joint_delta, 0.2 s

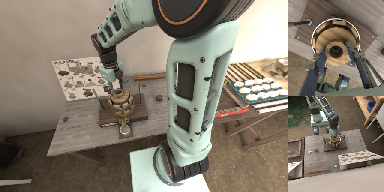R joints -4 14 26 110 -7 58 -12, 413 190 215, 0 0 -100, 71 -71 0, 52. Torso joints 337. Base. Camera -5 121 668, 62 -12 -78, -19 -98 0

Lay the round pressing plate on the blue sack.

R497506498508495486505490 B500500500
